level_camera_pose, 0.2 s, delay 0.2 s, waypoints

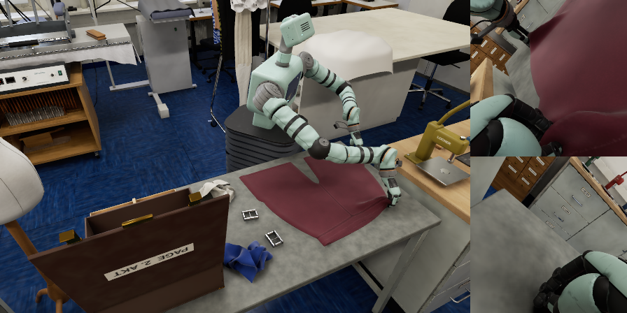R 630 924 883, 0 100 0, 15 0 -99, 0, tips 12 49 98, 18 39 101, 2 49 104. L 588 921 1222, 0 100 -1, -34 1 94, 0, tips 14 -38 101, 19 -50 105, 3 -48 104. Base. Camera 935, -1 61 80, 100 2 0
R657731471500600500515500401000t500500500i500500500m500500500 L647730555500600499466501594000t500500500i500500500m500500500 B500500500

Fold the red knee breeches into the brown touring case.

R656726471499600501516501401000t505516489i498488494m502489495 L647725555500600500466500594000t503475485i497523489m501511495 B500501500
